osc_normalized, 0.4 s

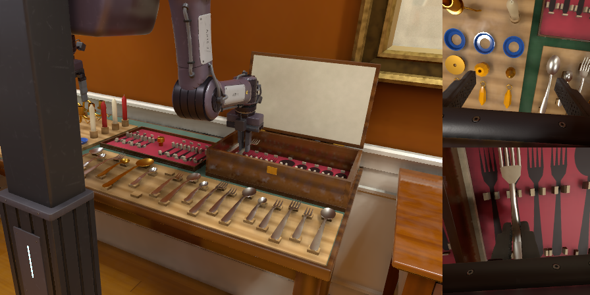R 480 -210 77, 12 -1 -99, 0 -100 1, 11. L 295 362 205, 14 5 -99, 3 -100 -5, 110. Base. Camera -560 -612 495, 85 40 -36, 44 -90 5

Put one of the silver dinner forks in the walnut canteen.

[0.004, -0.004, -0.245, 0.000, 0.000, 0.000, 0.84, 0.000, 0.000, 0.000, 0.000, 0.000, 0.000, -1.00, 0.000, 0.000, 0.000]
